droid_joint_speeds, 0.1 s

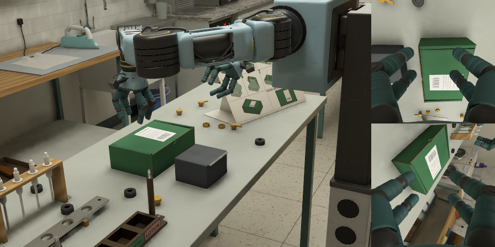R joints 115 65 -146 135 9 -3 65, 392 -74 203, 34 78 -53, 22 48 85, 44, tips 19 -30 131, 19 30 131, -19 30 131, -19 -30 131. L joints 89 62 -92 109 -93 85 46, 462 261 206, 3 0 -100, 100 -2 3, 51, tips 19 33 131, 19 -34 132, -19 -33 131, -19 33 131. Torso joints 820. Base. Camera -335 1255 662, 50 -79 -36, -85 -52 -4

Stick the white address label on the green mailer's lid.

[0.00, 0.00, 0.01, 0.01, 0.00, -0.02, 0.00, 0.60, 0.000, 0.000, 0.000, 0.000, 0.000, 0.000, 0.000, 0.000, 0.000, 0.000, 0.000, 0.000, 0.00, 0.02, 0.00, 0.01, 0.00, 0.00, 0.00, 0.55, 0.000, 0.000, 0.000, 0.000, 0.000, 0.000, 0.000, 0.000, 0.000, 0.000, 0.000, 0.000, 0.000, 0.000, 0.000, 0.00]
